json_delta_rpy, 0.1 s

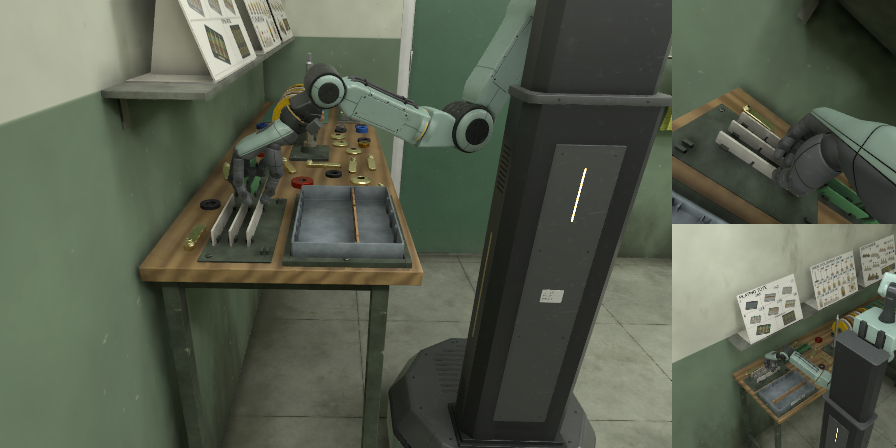R -126 630 56, -1 7 -100, -2 100 7, 14, tips 19 40 149, 31 72 150, 9 73 150, -13 49 79. Base. Camera -996 458 407, 90 1 -43, 2 -100 2

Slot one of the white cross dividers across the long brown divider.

{"arm": {"position": {"x": 0.0, "y": 0.1, "z": -5.5}}}
